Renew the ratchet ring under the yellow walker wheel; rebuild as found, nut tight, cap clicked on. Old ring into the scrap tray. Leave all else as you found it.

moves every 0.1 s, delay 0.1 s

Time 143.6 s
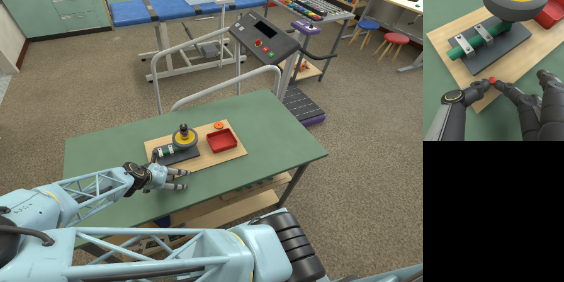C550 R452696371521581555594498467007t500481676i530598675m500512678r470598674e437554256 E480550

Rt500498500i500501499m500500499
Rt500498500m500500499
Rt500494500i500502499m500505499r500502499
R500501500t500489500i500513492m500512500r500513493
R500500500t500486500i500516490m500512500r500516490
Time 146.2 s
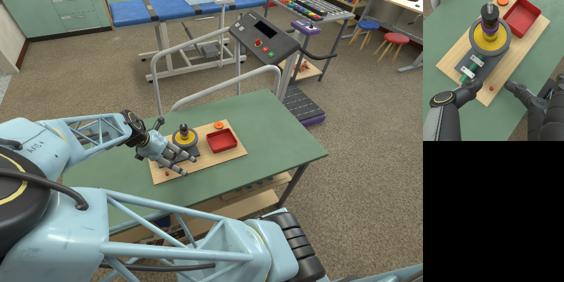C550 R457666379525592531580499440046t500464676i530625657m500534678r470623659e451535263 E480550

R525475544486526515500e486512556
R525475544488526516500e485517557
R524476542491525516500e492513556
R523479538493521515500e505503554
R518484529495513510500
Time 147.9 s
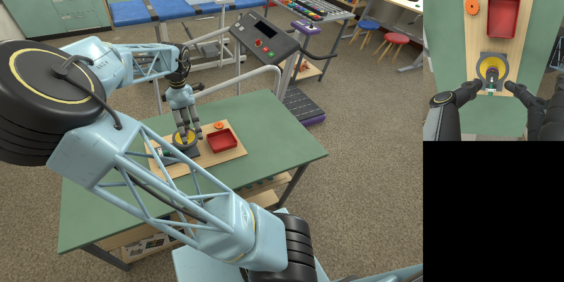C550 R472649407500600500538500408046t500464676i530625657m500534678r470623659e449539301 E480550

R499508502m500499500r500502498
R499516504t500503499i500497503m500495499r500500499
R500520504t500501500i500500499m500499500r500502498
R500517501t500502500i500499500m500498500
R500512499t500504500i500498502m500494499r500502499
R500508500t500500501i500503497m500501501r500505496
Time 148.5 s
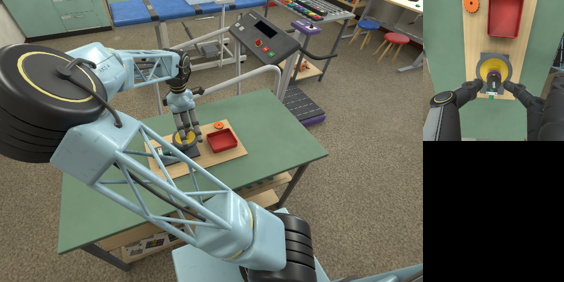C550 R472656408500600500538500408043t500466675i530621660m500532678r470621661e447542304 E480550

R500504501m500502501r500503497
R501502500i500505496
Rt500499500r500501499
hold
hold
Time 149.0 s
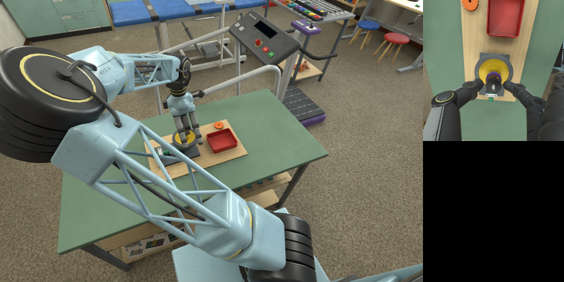C550 R472658408500600500538500408042t500466676i530623658m500532678r470624657e447542305 E480550

Rt500504500m500496500
Rt500505500m500495500
Rt500505500m500494500
Rt500505500m500495500
Rt500505500m500494500
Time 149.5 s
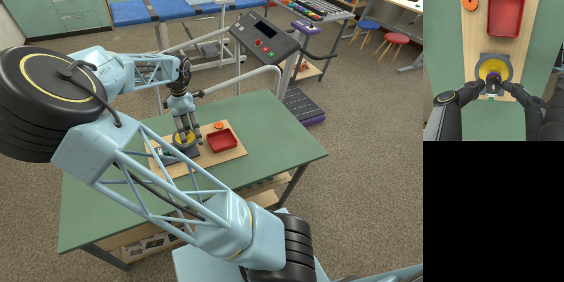C550 R472658408500600500538500408034t500470676i530625657m500527678r470624657e447542305 E480550

Rt500505500m500500499
Rt500505498i500499501m500491497r500499501
Rt500513495i500495504m500478491r500494505
Rt500521491i500493506m500465485r500493506
Rt500523491i500493506m500464484r500492506
R500499500500498500500i500492506m500464484r500492506
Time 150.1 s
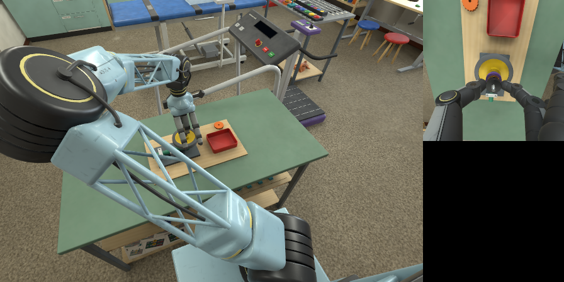C550 R472658408500600500538500408028t500474675i530621660m500525678r470620661e447543305 E480550

R500499500500494499500i500492506r500492506
R500499500500486500500i500492506r500492505
R500499500500476500500i500492505r500492505e510490502
R500499500500472500500i500492505r500492505
R498499499501474500500r500492505
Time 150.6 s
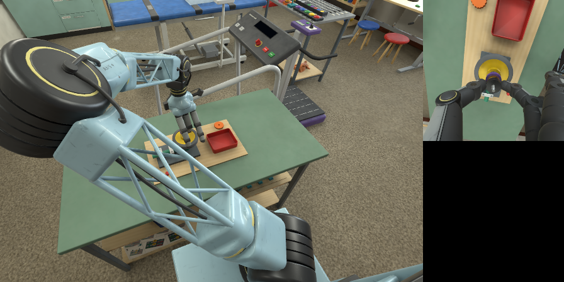C550 R472658408500600500555500416026t500474675i530609669m500523677r470608670e449540306 E480550

R498499500501481500500t500522491i500494503r500492504
R500499501500488500500
R500499501500494500500i500495502r500496502
R500499500500497500500i500495502r500496501
hold
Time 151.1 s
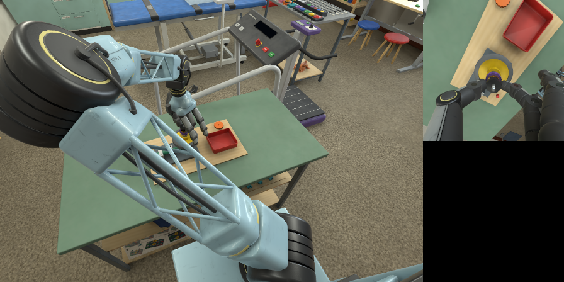C550 R472658407500600500576500435025t500475675i530600674m500523677r470598675e453536306 E480550

R500499501i500496502
hold
R500499501500497500500
R500499501501486500500
R500499501501472500500
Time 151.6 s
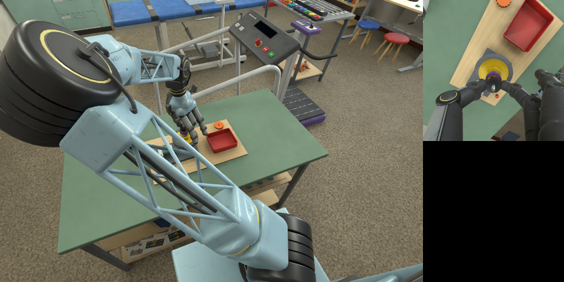C550 R472658408500600499578499438025t500475675i530594677m500523677r470594676e453536307 E480550

R500499501500459500500e520483506
R500499501500451500500
R500499501500448500500
R500499500500448500500
R500499501500448500500e526484508
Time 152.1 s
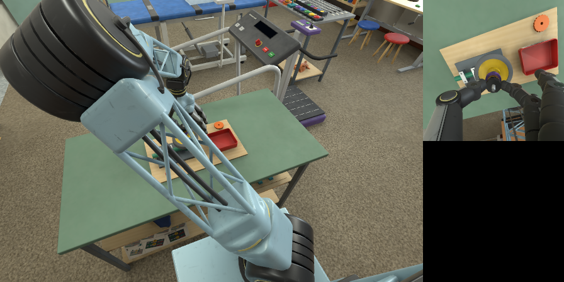C550 R472658408500600500600500509025t500475675i530594677m500523677r470594676e463528310 E480550

R500499501501448500500
R500499501500448500500
R500499501500448500500
R500499501500448500500
R500499500500448500500e522490508
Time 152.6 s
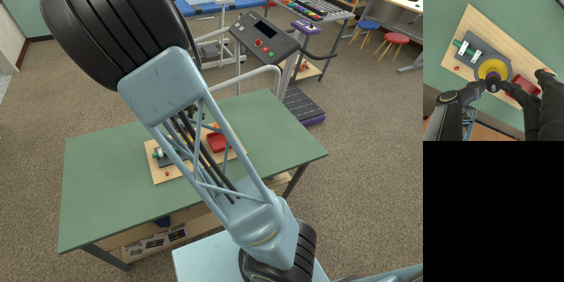C550 R472658407500600500553500585025t500475675i530594677m500523677r470594676e477521315 E480550

R500499501500448500500
R500499501500449500500
R500499500500449500500
R500499500500450500500e517494507
R500499500500450500500
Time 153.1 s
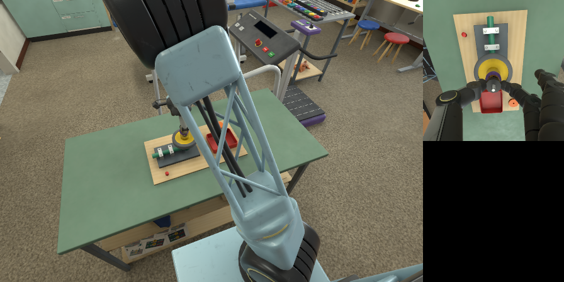C550 R472658407500600500466500594025t500475675i530594677m500523677r470594676e488516319 E480550

R500499500500451500500
R500499500500451500500
R500499500500451500500
R500499500500450500500
R500499500500450500500e513498506
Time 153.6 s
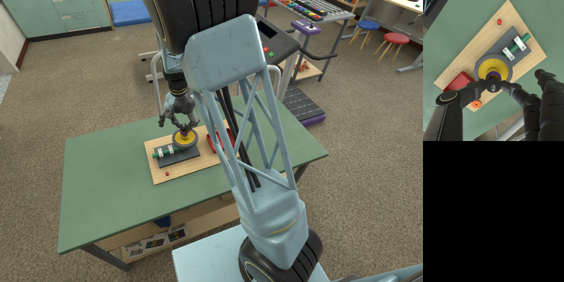C550 R472658408500600500406500534025t500475675i530594677m500523677r470594676e497514323 E480550

R500499500500450500500
R500500500500451499500
R501500500500451500500
R500499500500451500500
R501499500500450500500
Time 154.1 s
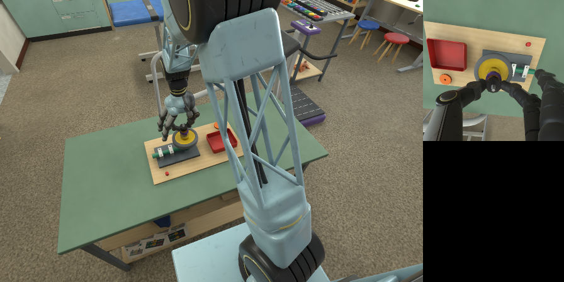C550 R472658408500600500414500449025t500475675i530594677m500523677r470594676e504513327 E480550

R500500500501450500500
R500499500501451500500e511499505
R501499500500451500500
R500500500500450499500
R501499501500450500500
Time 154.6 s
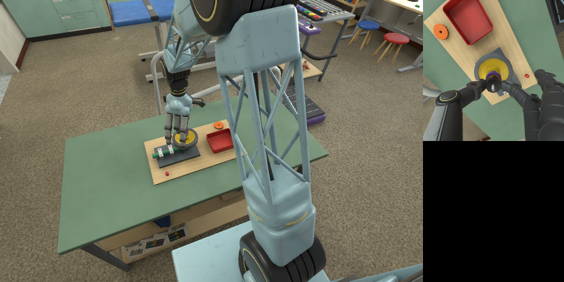C550 R472658407500600500484500401025t500475675i530594677m500523677r470594676e511513330 E480550

R500499500501456500500
R500500500500470500500
R500500500500483500500
R500500501500488500500e512501506
R501500500501489500500
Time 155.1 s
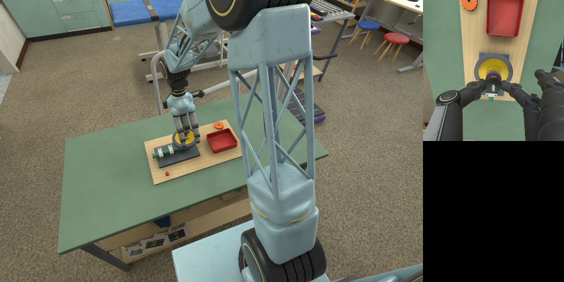C550 R472658407500600499540499408025t500475675i530594677m500523677r470594676e516513333 E480550

R501500500500489500500
R500500500500489500500e530504517
R501500501500489501500e533506518
R501500500500489501500e531507517
R500500500500489500500e529508517
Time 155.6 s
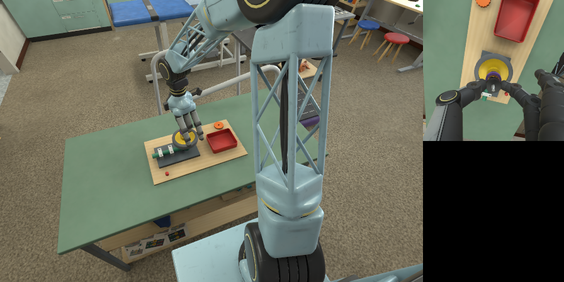C550 R471658408500600500558500418025t500475675i530594677m500523677r470594676e528515340 E480550

R500500500500489500500e528509517
R500499500500493501500
R500500500500497501500
hold
hold
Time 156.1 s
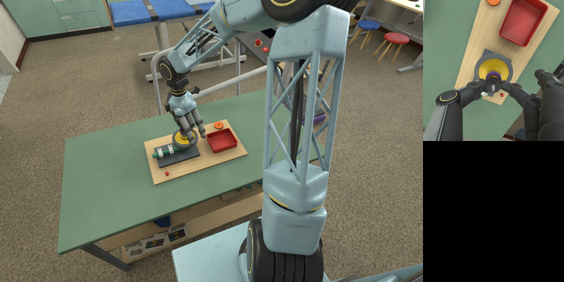C550 R472658408500600500568500426025t500475675i530594677m500523677r470594676e538518346 E480550

R500500500500501500500t500518493m500473489e504501502
Rt500507498m500489497e506502504
R501500501500501500500t500499500m500500501
R500500500500502500500m500501500
R500500500500504500500
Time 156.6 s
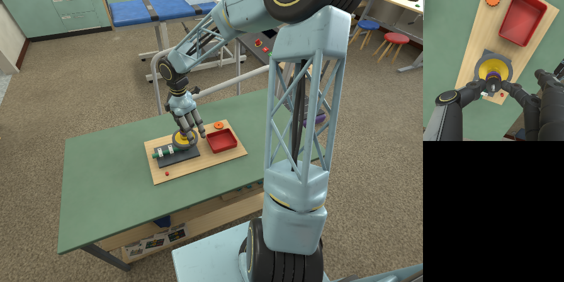C550 R472658408500600500567500425028t500473675i530594677m500524678r470594676e539518347 E480550

R500500500500508500500t500499500m500500499
R501500500500523500500t500497500i500504498m500502500r500504498
R500500500500539500500t500494500i500511494m500505500r500511495
R500500500500548500500t500493500i500519490m500506500r500519490
R500499500500550500500t500496500i500520488m500504500r500516491
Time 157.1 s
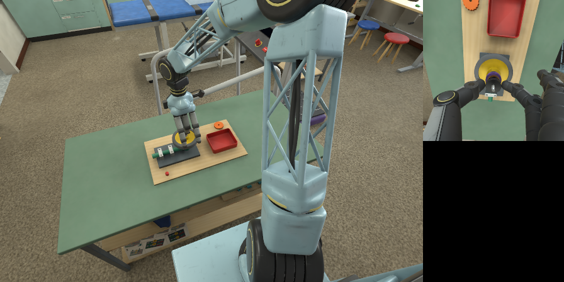C550 R472658408500600500532500405037t500469676i530601673m500528678r470601673e536517345 E480550

R500500500500550500500t500499500i500515489r500517488
R500500500500550500500i500507494r500512491
R500500500500550500500i500505496r500509493
R500499500500550500500i500506495
R500499500500550500500i500505496r500502498
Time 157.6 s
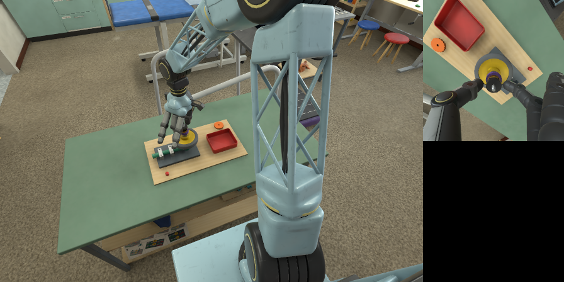C550 R472658408500600500447500415042t500466676i530618663m500531678r470623658e528515340 E480550

R500500500500550500500i500505496
R501500500500550501500i500505496r500501499
R500500500500550501500i500504496
R500500500500549500500
R500500500499548500500
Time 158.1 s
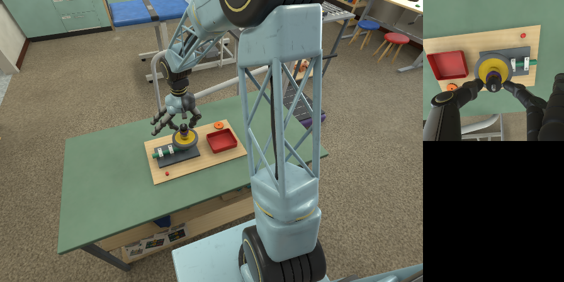C550 R472658408500600500401500488042t500466676i530623658m500531678r470625657e521513335 E480550

R500500500499548500500
R501499500500548500500
R500500500500548500500
R499500499500548500500
R500500500500548500500
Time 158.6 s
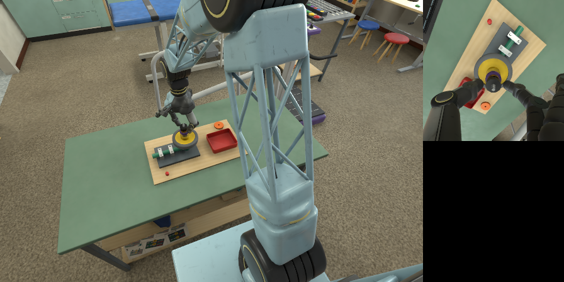C550 R472658408500600500426500567042t500466676i530624657m500531678r470625657e514513332 E480550

R500499500500548500500
R500499500500548500500
R500500500500548500500
R500500500500548500500
R500500500500548501500
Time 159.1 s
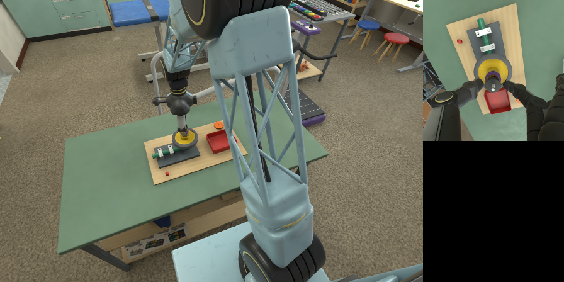C550 R472658408500600500502500600042t500466676i530625657m500531678r470625657e507513329 E480550

R500500500500547500500
R500500500500547500500
R499500500500548500500
R500500499500549500500
R500500500500549500500
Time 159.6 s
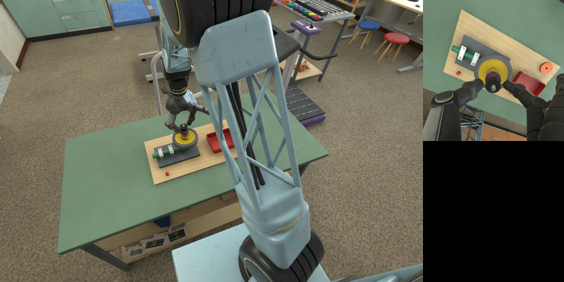C550 R472658408500600500577500564042t500466676i530625657m500531678r470625657e501513325 E480550

R500500500500549500500
R500500500500549500500
R500500500500550500500
R500500500500550500500
R500500500500550500500
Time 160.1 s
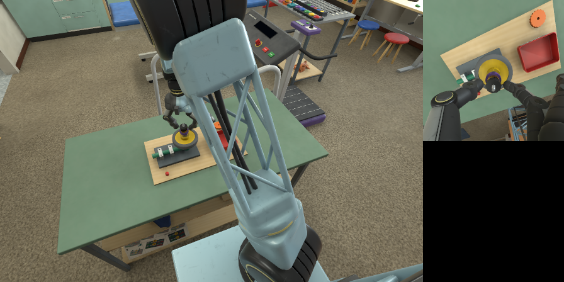C550 R472658408500600500598500482042t500466676i530625657m500531678r470625657e493515322 E480550

R500500500500550500500
R500500500500550500500
R500500500500549500500
R500500500500541500500
R500500500500522500500
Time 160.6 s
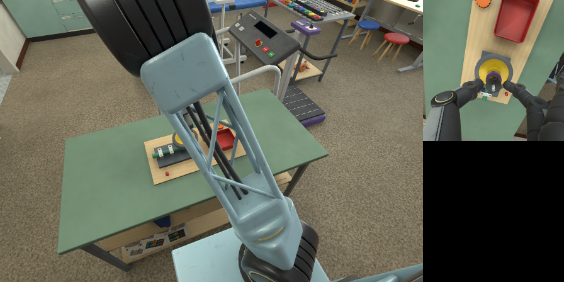C550 R472658408500600500549500413042t500466676i530625657m500531678r470625657e484518318 E480550

R500500500500507500500
hold
hold
hold
hold
Rt500503500m500497500
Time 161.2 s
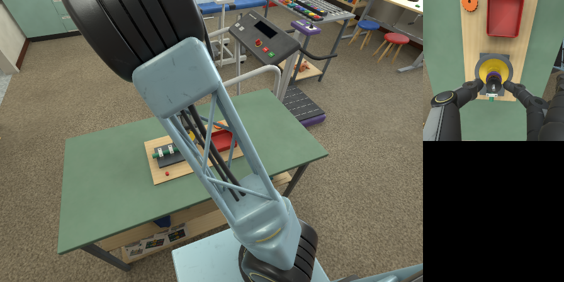C550 R472658408500600500538500407042t500466676i530625657m500531678r470625657e481519317 E480550

Rt500504500m500495500
Rt500504500
Rt500504500m500495500
Rt500504500m500499500
Rt500504500m500501500
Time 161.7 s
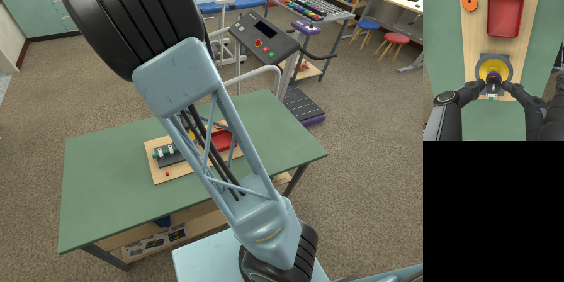C550 R472658408500600500538500407033t500471676i530625657m500527678r470625657e481519317 E480550

Rt500499500m500498499
Rt500502499i500498502m500492498r500498502
Rt500506498i500493506m500486496r500493506
Rt500509497i500493506m500484495r500493506
R500500500500494500500i500492506r500492506
R500499500500481500500i500492506r500492506
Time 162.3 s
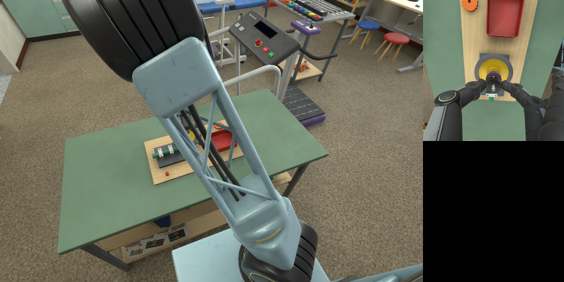C550 R472658408500600500538500408029t500473675i530618662m500525678r470619662e481519317 E480550

R500499500500467500500i500492506r500492506
R500499501500457500500i500492505r500492505
R500499500500452500500i500492505r500492505
R500500500500450500500i500492505r500492505
R500499500500450500500i500492505r500492505
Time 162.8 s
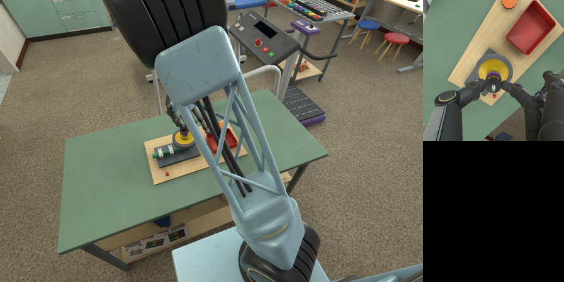C550 R472658407500600500587499451029t500473675i530606670m500525678r470606670e488516319 E480550

R500499500500450500500i500492504r500492504
R500500500500450500500
R500500500500450500500
R500499500500450500500i500497501r500497501
R500499500500450500500
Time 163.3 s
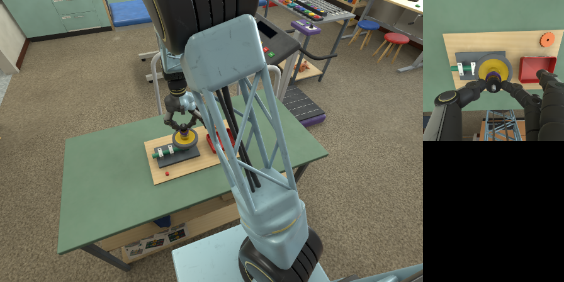C550 R472658408500600500593500536029t500473675i530597675m500525678r470597675e496514323 E480550

R500500500500451500500
R500500500500452500500
R500499500500452500500
R501499501500452500500
R500500501500452500500
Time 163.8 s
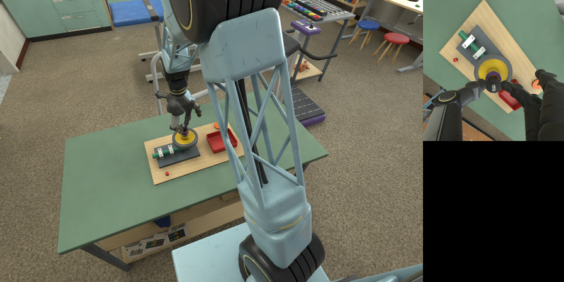C550 R472658407500600500533500594029t500473675i530595676m500525678r470595676e504513327 E480550

R500500500500452500500
R500500500500452500500
R500500500500452500500
R500500500500452500500
R500500500500452500500
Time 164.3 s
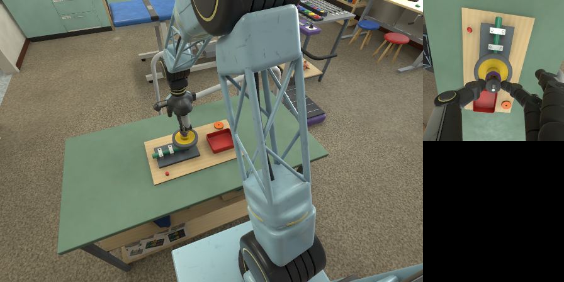C550 R471658408500600500450500587029t500473675i530595676m500525678r470595676e511513330 E480550

R500500500500452500500
R500500500500452500500
R500500500500452500500
R500500500500452500500e510501505
R500500500500452500500
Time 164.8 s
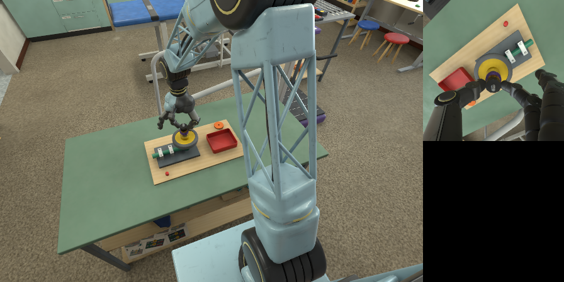C550 R471658407500600500402500520029t500473675i530595676m500525678r470595676e517513334 E480550

R500500500500451500500
R500500501500450500500
R500500501501450500500
R500500500501450500500
R500500500500450500500
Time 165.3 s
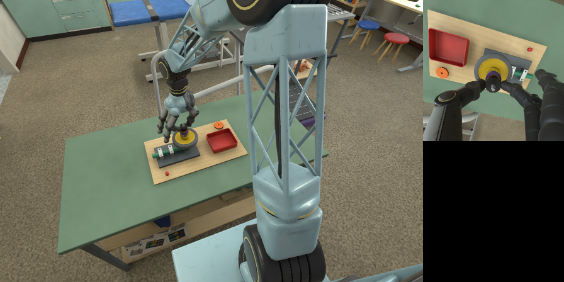C550 R472658408500600500422500438029t500473675i530595676m500525678r470595676e524514337 E480550

R500500501500450500500
R500500501500450500500
R500500500500450500500
R500500500500450500500
R500500500501450500500
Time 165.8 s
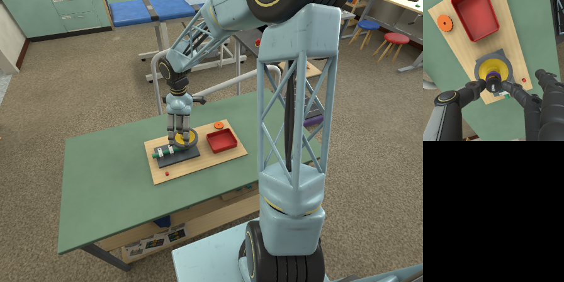C550 R472658408500600500499500400029t500473675i530595676m500525678r470595676e531515342 E480550

R500500500501450500500
R500500500500451500500
R500500500500466500500
R500499500500485500500
hold
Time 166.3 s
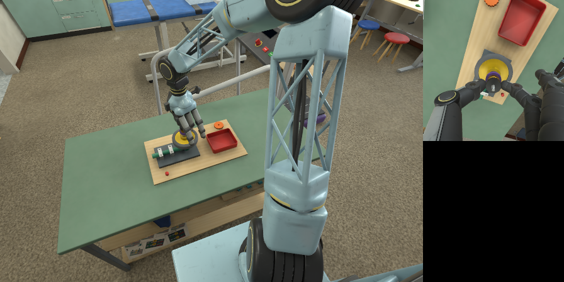C550 R471658407500600500567500426029t500473675i530595676m500525678r470595676e540518346 E480550

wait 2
R499500500
Rt500508498m500489497
Rt500503499m500495499
R500500500500501500500t500499500m500499500
R500500500500503500500m500500499
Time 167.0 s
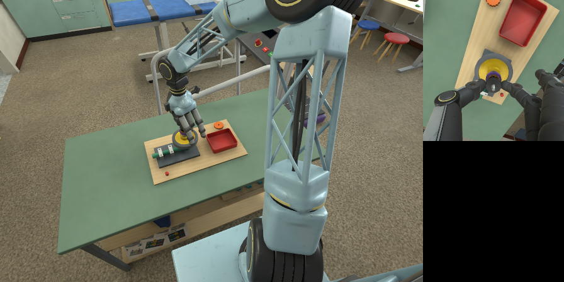C550 R471658408500600500567500426030t500473675i530595676m500526678r470595676e540518347 E480550

R499500500500506500500t500499500m500500499
R499500500500520500500t500499500m500501500
R500500500500537500500t500497500m500502500
R501500500500547500500t500497500m500502500
R501499500500550500500i500507497m500503500r500507497
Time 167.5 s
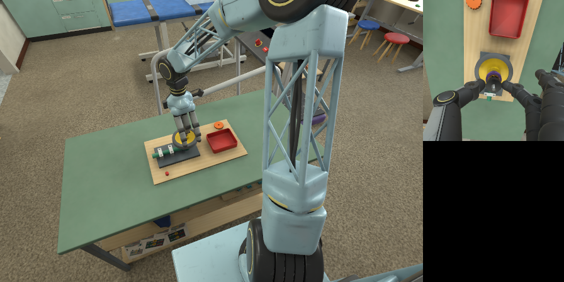C550 R471658408500600500536500407035t500470675i530595676m500528678r470595676e537517345 E480550

R501500500500550500500t500498500i500518490r500518490
R500500500500550500500i500520488r500520488
R500500500500550500500i500518488r500518488
R500499500500550500500i500513491r500513491
R500499500500550500500i500509493r500508493
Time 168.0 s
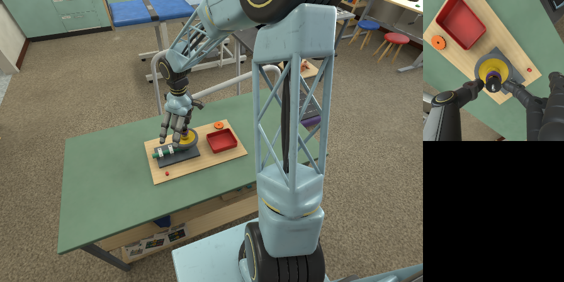C550 R472658408500600500450500413040t500468675i530618663m500530678r470618663e529515340 E480550

R500499500500550500500r500504496
R500500500500549500500r500503497
R500500500500548501500i500501499r500503497
R500500500500548501500r500503497
R501500500500548500500r500503497
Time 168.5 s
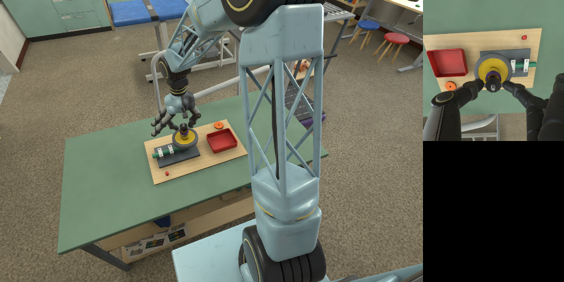C550 R472658408500600500402500482040t500467675i530624658m500530678r470620661e521513336 E480550

R500500500499548500500r500503497
R500500500499548500500r500503497
R500500500500548500500r500503497
R500500500500548500500r500503497
R500499499500548500500r500504496
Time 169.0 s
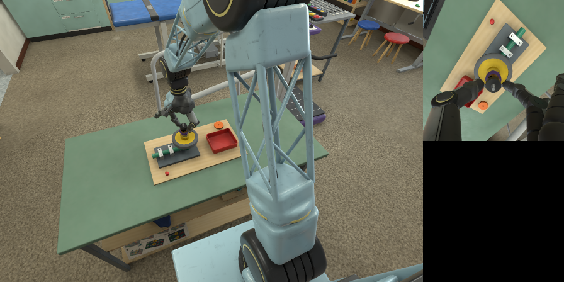C550 R471658408500600500422500563040t500467675i530624657m500530678r470616664e515513332 E480550

R500499500500548500500
R500500500500548500500r500506495
R500500500500548500500
R500500500500548500500
R500500500500548500500r500505496
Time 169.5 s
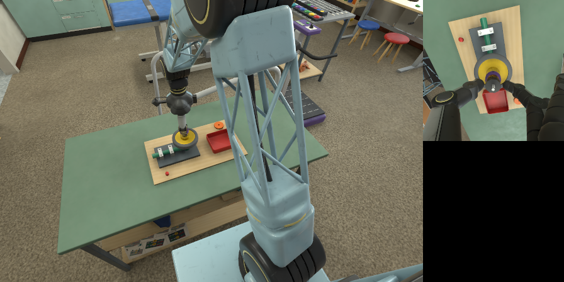C550 R472658408500600500496500600040t500467675i530624657m500530678r470618663e508513329 E480550

R500500500500548501500r500505496
R500500500500548501500r500505496
R500500500500548500500r500504496
R500500500500548500500
R500500500500549500500
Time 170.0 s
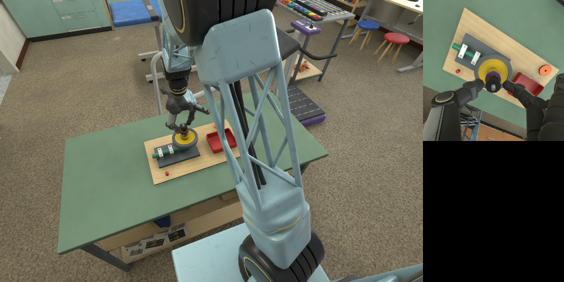C550 R471658408500600500573500568040t500467675i530624657m500530678r470623658e502513326 E480550

R501500499500549500500
R500500500500549500500
R499500500500550500500
R500500500500550500500
R500500500500550500500
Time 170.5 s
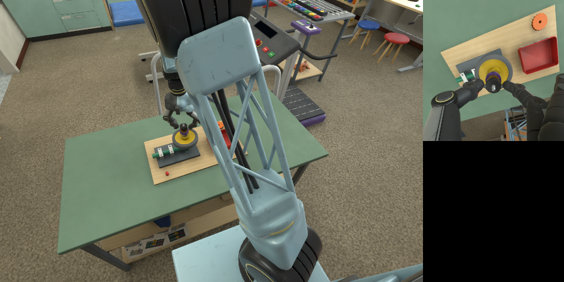C550 R472658408500600500599500487040t500467675i530624657m500530678r470624657e494514322 E480550

R500500500500550500500
R500500500500550500500
R500500500500550500500
R501500500500545500500
R500500500500528500500
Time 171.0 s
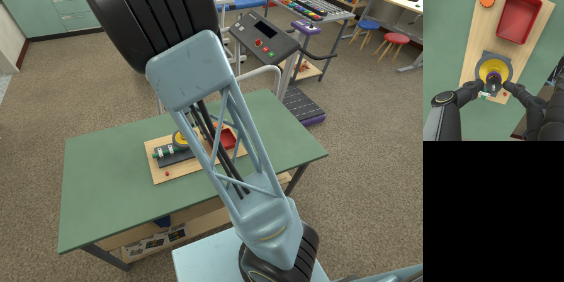C550 R472658408500600500553500415040t500467675i530624657m500530678r470624657e485517318 E480550

hold
R500500500500501500500
R501500500
hold
Rt500503500m500497500
Rt500504500m500496500
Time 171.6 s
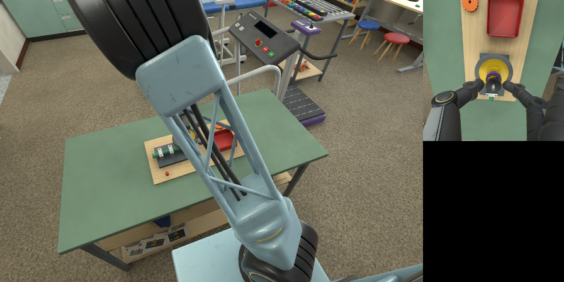C550 R472658408500600500538500407040t500467675i530624657m500530678r470624657e482518317 E480550

Rm500496500
Rt500504500m500496500
Rt500504500m500496500
Rm500496500
Rt500499500m500499500
Rt500503499i500498502m500494498r500498502
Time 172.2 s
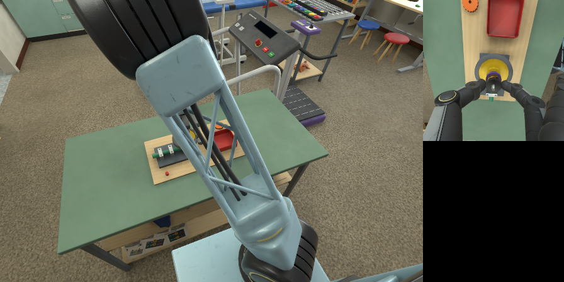C550 R472658408500600500538500408030t500473676i530624657m500525678r470624657e482518317 E480550

Rt500506498i500494505m500489496r500493506
Rt500509497i500493506m500486495r500493506
R500500501500492500500i500492506r500492506
R500500501500478500500t500508498i500492506m500486496r500492506
R500499500500465500500i500492506r500492506
R500499500500456500500i500492505r500492505
